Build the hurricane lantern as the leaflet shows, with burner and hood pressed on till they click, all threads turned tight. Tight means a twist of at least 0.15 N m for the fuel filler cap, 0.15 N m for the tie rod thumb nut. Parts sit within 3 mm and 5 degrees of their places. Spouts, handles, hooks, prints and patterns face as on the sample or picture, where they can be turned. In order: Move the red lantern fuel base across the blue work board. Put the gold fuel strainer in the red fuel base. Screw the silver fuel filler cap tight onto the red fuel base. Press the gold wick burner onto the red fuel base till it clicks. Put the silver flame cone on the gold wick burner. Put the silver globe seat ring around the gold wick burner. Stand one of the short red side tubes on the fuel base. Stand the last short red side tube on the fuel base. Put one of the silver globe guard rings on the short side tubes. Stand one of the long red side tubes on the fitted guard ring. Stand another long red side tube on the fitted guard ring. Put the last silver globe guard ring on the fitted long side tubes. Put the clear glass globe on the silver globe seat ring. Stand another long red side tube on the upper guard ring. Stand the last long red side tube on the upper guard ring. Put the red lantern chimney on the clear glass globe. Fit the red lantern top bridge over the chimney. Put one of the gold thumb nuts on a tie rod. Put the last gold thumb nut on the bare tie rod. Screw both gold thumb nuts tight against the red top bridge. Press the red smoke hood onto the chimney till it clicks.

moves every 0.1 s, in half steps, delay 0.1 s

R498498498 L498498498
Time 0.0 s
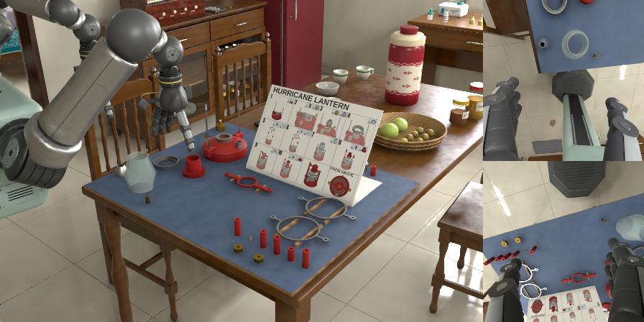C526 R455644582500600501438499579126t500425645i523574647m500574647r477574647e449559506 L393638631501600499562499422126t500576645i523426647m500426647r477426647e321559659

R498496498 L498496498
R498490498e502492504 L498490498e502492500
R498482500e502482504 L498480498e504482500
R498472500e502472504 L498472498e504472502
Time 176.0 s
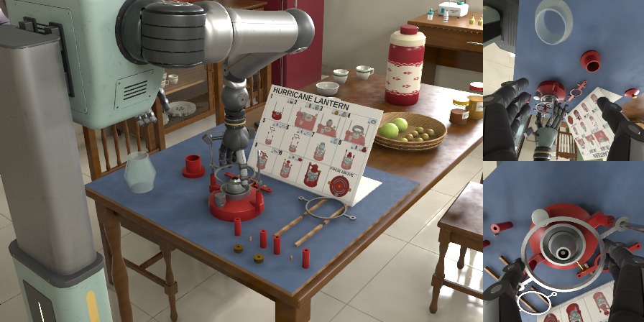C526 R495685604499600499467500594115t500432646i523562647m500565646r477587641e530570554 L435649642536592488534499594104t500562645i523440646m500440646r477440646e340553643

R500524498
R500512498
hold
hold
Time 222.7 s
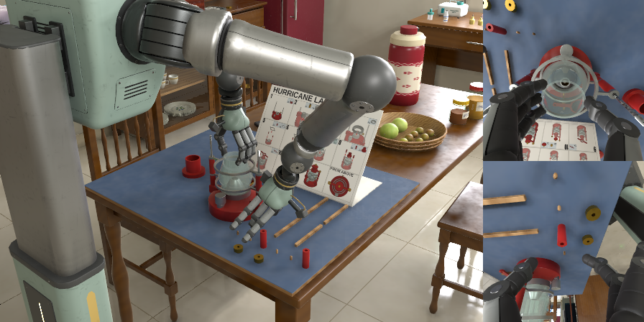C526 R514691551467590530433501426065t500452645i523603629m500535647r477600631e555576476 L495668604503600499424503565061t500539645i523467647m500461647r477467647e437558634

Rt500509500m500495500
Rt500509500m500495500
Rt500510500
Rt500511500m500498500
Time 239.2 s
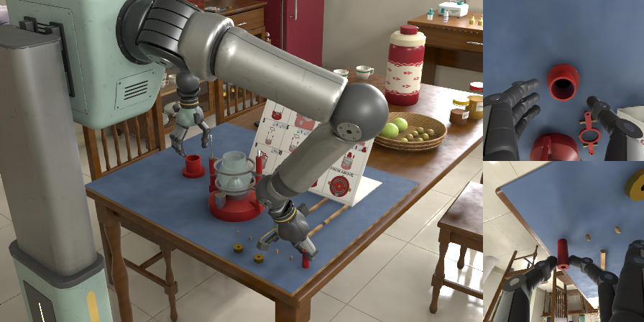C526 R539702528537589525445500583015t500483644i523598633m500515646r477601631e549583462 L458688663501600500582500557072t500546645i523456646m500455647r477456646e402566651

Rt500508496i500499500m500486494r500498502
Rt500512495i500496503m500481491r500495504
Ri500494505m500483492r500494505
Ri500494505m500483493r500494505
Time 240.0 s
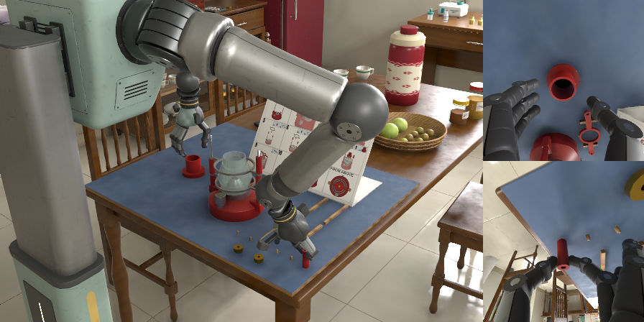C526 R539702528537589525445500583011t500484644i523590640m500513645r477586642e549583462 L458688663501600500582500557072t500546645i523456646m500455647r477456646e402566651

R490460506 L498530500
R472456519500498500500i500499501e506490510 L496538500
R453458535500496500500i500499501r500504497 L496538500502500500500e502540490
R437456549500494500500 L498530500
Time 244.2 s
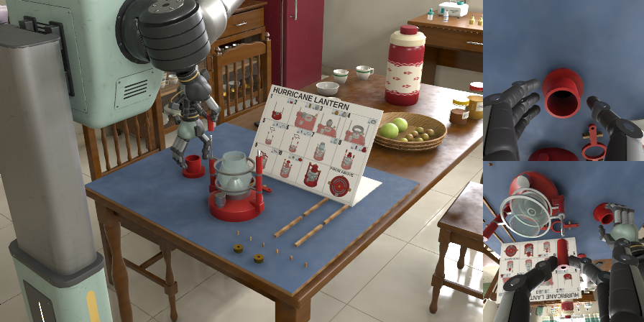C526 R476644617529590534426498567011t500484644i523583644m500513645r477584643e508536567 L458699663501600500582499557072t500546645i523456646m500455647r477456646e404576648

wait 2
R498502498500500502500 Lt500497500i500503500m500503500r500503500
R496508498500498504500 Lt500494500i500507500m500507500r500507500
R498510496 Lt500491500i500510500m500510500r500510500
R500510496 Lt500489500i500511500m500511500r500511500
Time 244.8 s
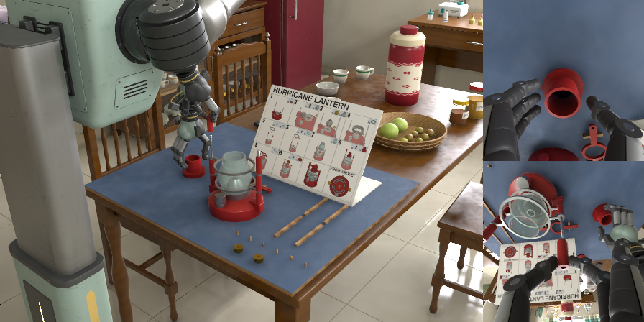C526 R475645617527590534425498566011t500484644i523583644m500513645r477584643e509536567 L458699663501600500582499557068t500544645i523459646m500458647r477459646e404576648

R500508496 Lt500489500i500506500m500511500r500510500
R498508496 Lt500496499i500502500m500502500r500502500
R500508498 Lt500491498i500505499m500505499r500504499
R500510498 Lt500487497i500508499m500507499r500506499
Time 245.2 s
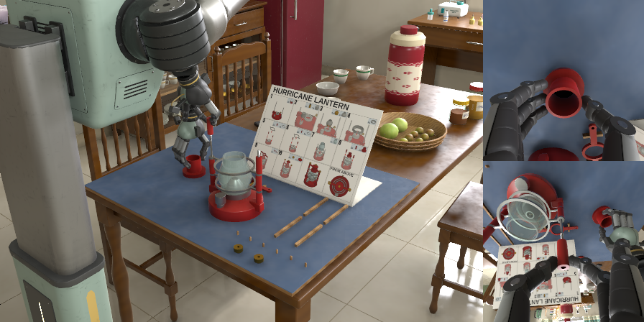C526 R475647617527590534425497566011t500484644i523583644m500513645r477584643e509538567 L458699663501600500582499557049t500534645i523468647m500468647r477469646e404576648

R500508496 Lt500487497m500509498
R500504496 Lt500487497i500507499m500512498r500506499
Lm500515497r500505499
Lt500488497i500505499
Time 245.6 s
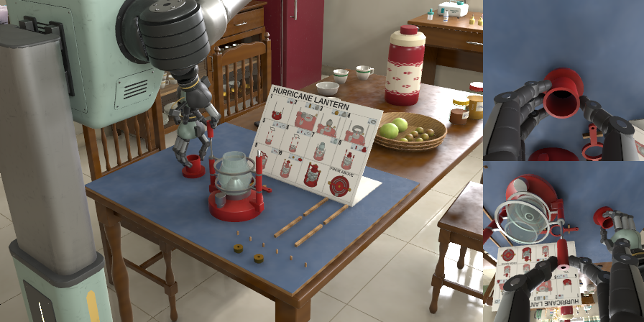C526 R475649617527590534425497566011t500484644i523583644m500513645r477584643e509540568 L458699663501600500582499557046t500530644i523474646m500466647r477475645e404576648

hold
Lr500502500
R500502498
R500524498 Lt500489498
R500546496 Lm500514498
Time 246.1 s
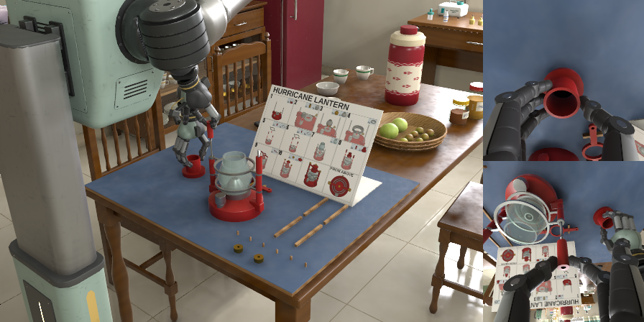C526 R475651617527590534425497566011t500484644i523583644m500513645r477584643e508541568 L458699663501600500582499557046t500530644i523475646m500467647r477476646e404576648

R500558496500500502500e508558504 Li500503500
R500556498e514568500 Lt500489498m500513498r500501500
R502546496e506550502 Lt500490498m500512498
R502528496 Lt500491498i500502499m500509498r500499500
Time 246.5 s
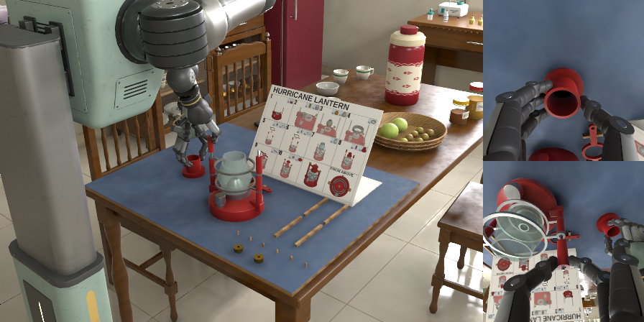C526 R475662617526590534425497566011t500484644i523583644m500513645r477584643e509551569 L458699663501600500582499557046t500531645i523475646m500467647r477476646e404576648

R498512496 Lt500492498
Li500501499
Lm500511498
Lt500491498i500502500m500512498r500501500
Rt500508497m500486494r500504498 L502494498t500490498i500503500m500513498r500502500
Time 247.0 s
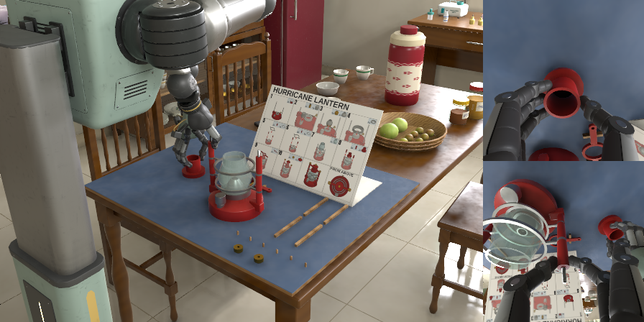C526 R475665617526590534425497566011t500484644i523583644m500513645r477584643e509554569 L458699663501600500582499557046t500531645i523474646m500467647r477475646e404576649

Rt500503499i500502499m500495498r500501499 L504480496500498500500
Rt500499500i500501500m500501500r500499500 L510462494500496500500
Rr500499501 L526450491500486500500t500491498m500511498
Rt500499500 L546444483500476500500t500492498i500502499m500509498r500500499
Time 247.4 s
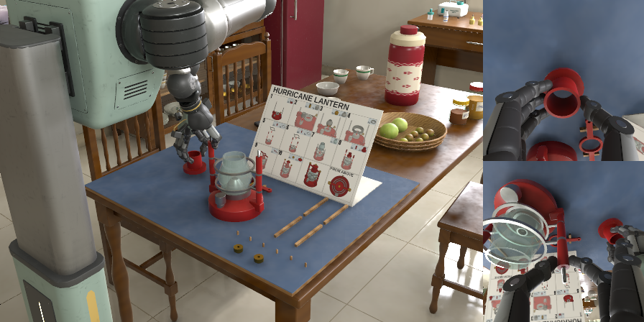C526 R475665617526590534425497566014t500483644i523583644m500515645r477584643e509554569 L460693662501600500581499559046t500531645i523475646m500467647r477476646e404573649

Rt500499500i500499500m500501500 L566434477500466500500
R502496496t500496500i500503498m500504500r500502499 L577424476500460500500t500493499m500511498
R502474496t500491500i500509494m500509500r500508495 L581420476500460502500t500492499m500512498
R502448496i500513491m500508501r500512491 L581420474500460502500t500490498i500503500m500513498r500502500
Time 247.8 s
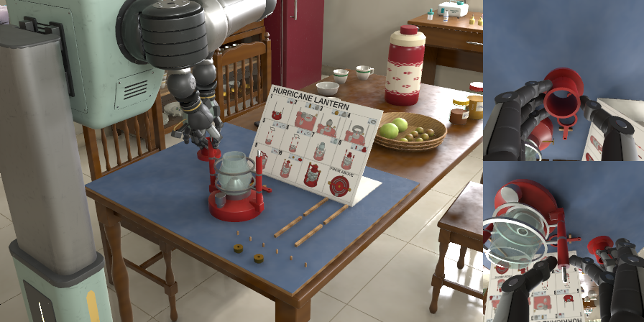C526 R476664617526590534425497566019t500480644i523584643m500517645r477586642e509554569 L475679658501600500562499578046t500531645i523475646m500467647r477475645e410568648

R510424488500494500500t500495501i500512492m500506501r500509494 L581418472500458500500
R523414474498486500500i500511492r500511491 L577420472500458500500
R547432451498474500500t500499501i500507494e575438445 L575422463498454500500m500511498r500501500e565464471
R567460429498464500500i500504496e602450418 L569426447498450500500t500491498i500502499m500509498e563450467
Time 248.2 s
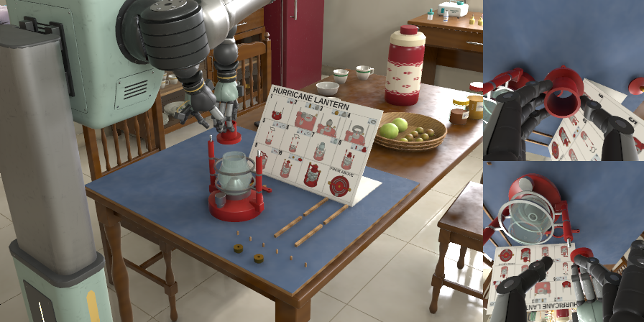C526 R479648614523590536420497560033t500474645i523599632m500524646r477597634e515544565 L492661652501600499534500594046t500531645i523475646m500467647r477476645e422563644

R580484416498456500500i500503497r500504497e616472394 L544442423500444502500t500492498i500501499r500500501e540456479
R584496412498454500500i500502498e619490372 L514462400500440502500t500493499r500499501e518468490
R580502414498454500500e611500354 L492478390500440500500i500501500m500511498e506472498
R580502414496452500500e599506334 L482484388498442498500e502484498
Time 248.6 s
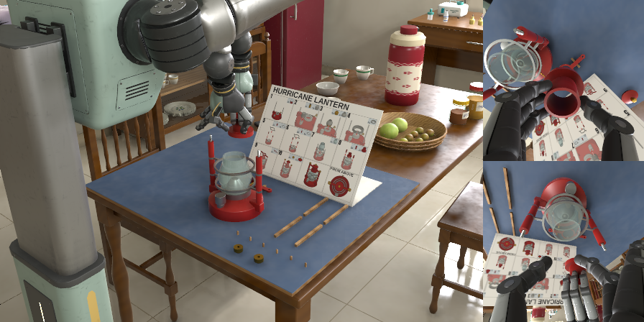C526 R499646594509591541404498527033t500474645i523598634m500524646r477602630e545536534 L499650630501600499486501599047t500531645i523475646m500467647r477475646e430552639

R578502416496452500500i500502498r500501499e580512324 L480488394498446498500r500501499e506490496
R580502416498452500500e556516321 L480488404498450500500e514490490
R582502418498452498500r500502498e533524325 L486490420498458500500t500494499m500508499e516498490
R582504418498450498500e517550324 L489496436498468500500m500509498e514498488
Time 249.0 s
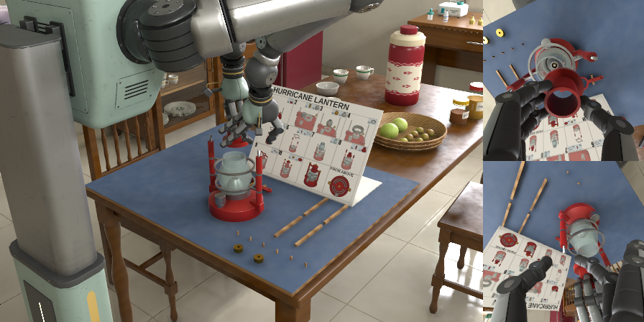C526 R514646577497592540400499495033t500474645i523596635m500524646r477601631e556538505 L496648611502600499454502589047t500531645i523475646m500467647r477476646e431550639

R576502423498454498500e499562344 L491510462498482500500m500510498e516494488
R573502425498458498500e487554372 L492522486498490500500e510502492
R561502437498464498500e482538414 L494518498t500493498
R545502453498472498500
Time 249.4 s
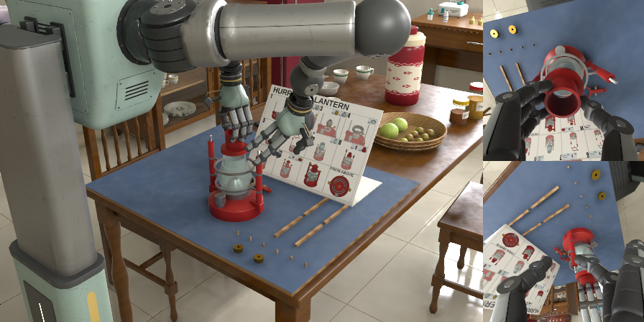C526 R533647558484592536408500460033t500474645i523596635m500524646r477601631e555551465 L495652604502600498443503582047t500532645i523475646m500467647r477476646e434550637

R529508473498480498500
R514516484498490498500 Lm500511498
R504512492 Lt500491498i500502499
Lm500512498r500501500
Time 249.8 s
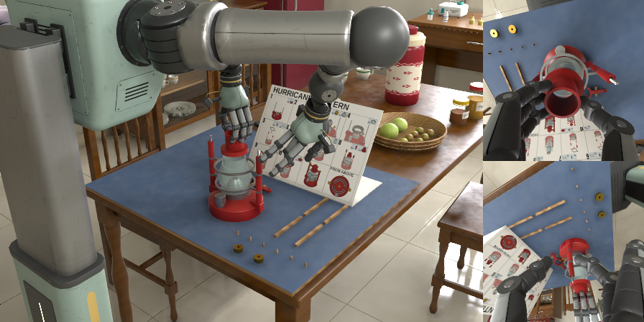C526 R537650554482593533413500451033t500474645i523596635m500524646r477601631e554552462 L495652604502600498443503582046t500531645i523475646m500467647r477476646e433550637

L496498498t500490498i500503499
hold
Li500502500
hold
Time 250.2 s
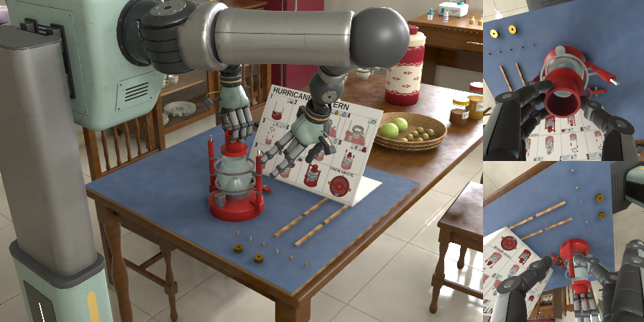C526 R537650554482593533412500452033t500474645i523596635m500524646r477601631e554552462 L495652604502600498443503582046t500531645i523475646m500467647r477476646e434550637

R496498502
R494498504 L494500502
Lt500492498m500511498
hold
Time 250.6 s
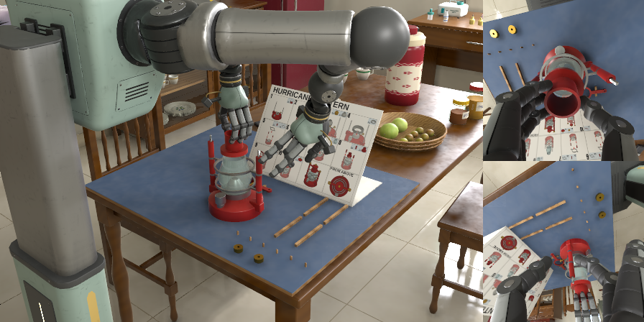C526 R537650554482593533413500452033t500474645i523596635m500524646r477601631e554552462 L494652604502600498443503582046t500531645i523475646m500467647r477476646e433550637

R496498500
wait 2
L498502500502500500500
L498508500
L498510500
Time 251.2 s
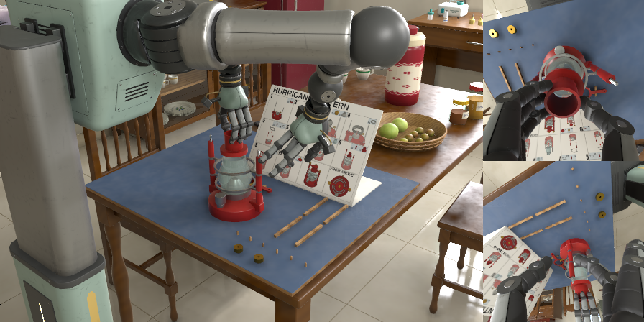C526 R537650554482593533412500452033t500474645i523596635m500524646r477601631e554552462 L494652604502600499443502582046t500531645i523475646m500467647r477476646e434550637

L496510500
L496508500
L498508500
L498508500
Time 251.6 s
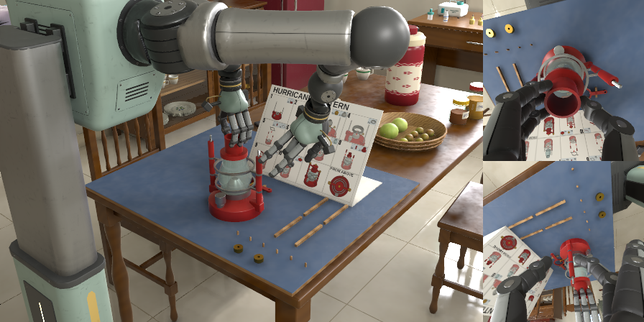C526 R537650554482593533412500452033t500474645i523596635m500524646r477601631e554552462 L494655604502600499443502582046t500531645i523475646m500467647r477476646e434552637

L496508500
L496508500
L496508498500500500500
hold
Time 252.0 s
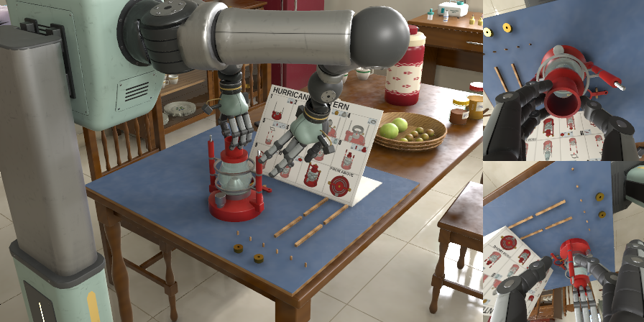C526 R537650554482593533412500452033t500474645i523596635m500524646r477601631e554552462 L494657605502600499443502582046t500531645i523475646m500467647r477476646e434554636

L498500498
hold
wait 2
Rt500497501i500503498m500503501r500501499
Rt500486504i500497502m500515504r500495504
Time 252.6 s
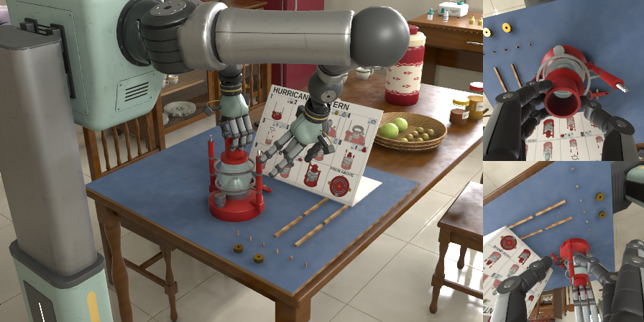C526 R537650554482593533412500452033t500474645i523596635m500524646r477601631e554552462 L494658604502600499443502582046t500531645i523475646m500467647r477476646e435554636

Rt500472504i500488507m500527503r500486509
Rt500461501i500480511m500540500r500478513
Rt500465497i500482509m500536497r500484509
Ri500489505r500492503
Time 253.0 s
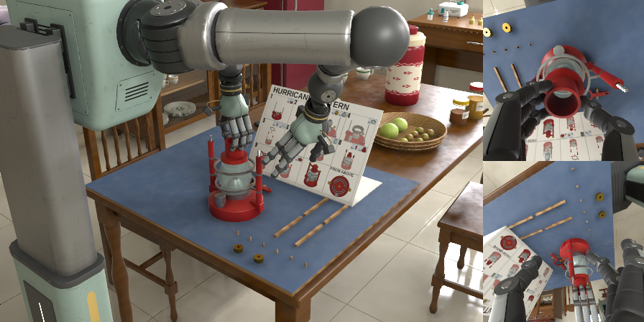C526 R537650554482593533412500452096t500444650i523582643m500558650r477580645e554552462 L494658604502600499443502582046t500531645i523475646m500467647r477476646e435554636

Rt500486496m500510497r500500499
Rr500503497
Rr500505496
R490508496498492498500t500501499i500496500m500497500r500498498 L496500500t500496499i500501499m500506499
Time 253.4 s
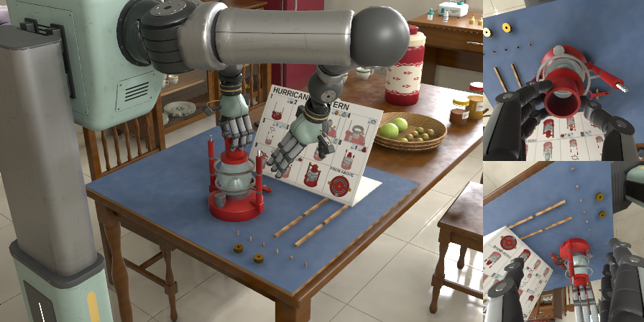C526 R537650554482593533412500452126t500427646i523575646m500573647r477572649e554552462 L494658604502600499443502582046t500531645i523475646m500467647r477476646e435554636

R478528488494482496500t500506499i500493500m500493500r500493498e508514524 Lt500499500i500501500m500501500r500501500
R464552477490470492500t500509500i500490500m500491500r500491499 Lt500501500i500499500m500499500r500499500
R451576469486460488500t500510500i500490500m500490500r500491499
R443588465484452484500t500509500i500490500m500490500r500491500e515534570 Lt500501500i500498500m500499500r500498500
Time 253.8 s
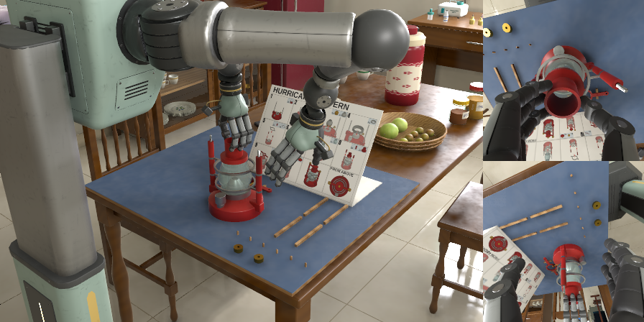C526 R532659551481595524422501437114t500433645i523565647m500565647r477565647e557556470 L494658604502600499443502582049t500533645i523475646m500466647r477475646e435554636

R441590463484450482500t500507500i500490500m500490500r500490500e511548574 Lt500501500i500498500m500499500r500498500
R439592461486448482500t500506500i500489500m500489500r500489500e506550580 L498486500t500505500i500495500m500495500r500494500
R439592459488448480500t500506500i500489500m500489500r500490500e498562578 L498466500t500508500i500489501m500492500r500488501
R443584461490452480500t500507499i500489500m500489500r500490500e493568568 L502458504500494500500t500511500i500486501m500490500r500485501
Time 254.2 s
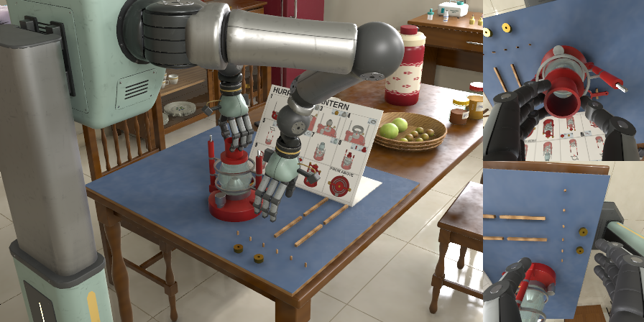C526 R521677544487599509447501415096t500441646i523554647m500554647r477554647e558564483 L494657604502600499443502582052t500534645i523472646m500464647r477473646e435553636

R451570467494460482500t500507499i500489500m500489500r500489500 L512466510500482500500t500512500i500485500m500489499r500485500
R462558477496470486500t500508499i500488500m500489500r500489500 L530482525500466500500t500511500i500488500m500491500r500488500
R478544488498482492500t500509500i500488500m500489500r500489500e488546516 L547496535500452500500t500507500m500495500
R490528496500492496500t500510500i500489500m500489500r500489500e490536496 L555508545500440502500m500499500
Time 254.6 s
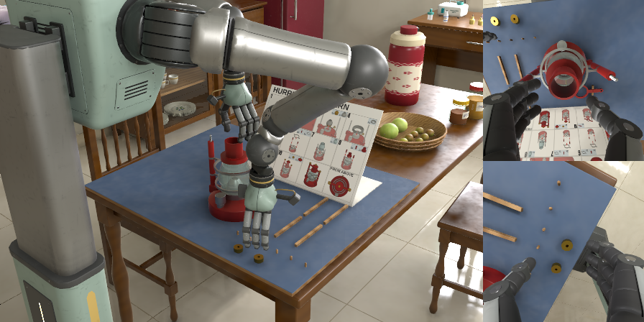C526 R510695536499600501478500402072t500450645i523539647m500539647r477540647e555579495 L500650608502600499429502570078t500547645i523455647m500451647r477455647e436551635

R496512496t500510500i500495500m500495500r500495500 L557516551500432502500m500501500
Rt500510500i500496500m500496500r500495500 L541536555500432500500
Rt500510500 L517564558502434500500
Rt500501500r500498500 L493586560502440500500
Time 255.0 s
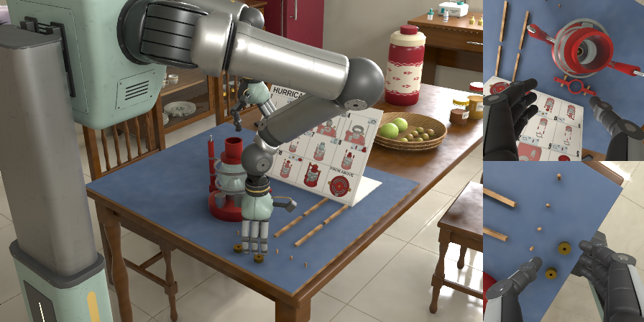C526 R509698535500600501480501402055t500459645i523532647m500532647r477533647e555582495 L510655618501600499406501533080t500549645i523453647m500451647r477453647e441557631

Rt500504499i500497499m500496499r500496499 L479594554502450498500
Rt500502500i500500499m500499500r500499500 L473598551502454498500e490564496
Rt500505500 L473594547500456498500e496560490
Rt500503500i500499500m500499500r500499500 L475588544500460500500
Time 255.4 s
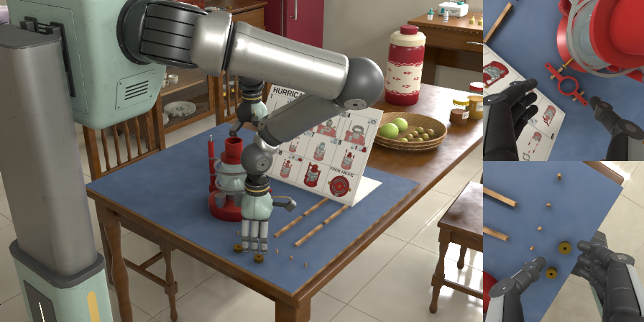C526 R509698536500600501480501402048t500464645i523529646m500529647r477529647e555581495 L508675631501600500400501492080t500549645i523452647m500451647r477452647e440571630

Rt500508499i500496500m500496499r500496499 L477576538500466500500
Rt500502500i500501501m500501500r500500499 L483560526502476498500
Rm500502500 L488546516502486498500
Rr500502500 L492528506500494500500
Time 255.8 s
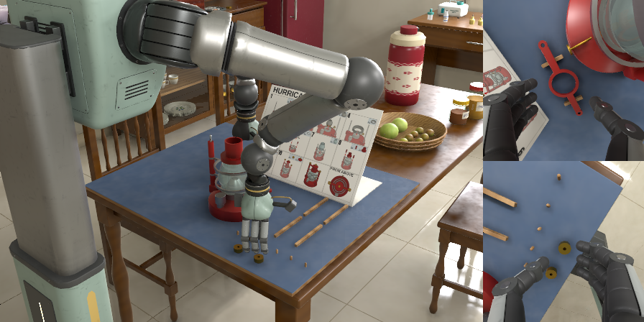C526 R509698536500600501480501402042t500469645i523528647m500528646r477528646e555581495 L504694640501600500406501465080t500549645i523452647m500451647r477452647e440585624

Ri500501500m500501500 L496508500500498500500
hold
hold
hold
